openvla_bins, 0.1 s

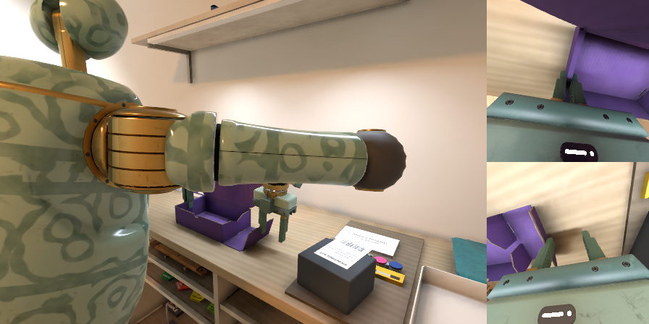R 80 197 706, -4 97 25, 76 19 -62, 54. L -197 151 913, 1 98 22, 78 13 -62, 8. Base. Camera 394, -1 -98 -21

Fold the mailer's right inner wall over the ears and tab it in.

122 122 131 135 126 135 125 128 128 128 128 128 128 0 128 128 128
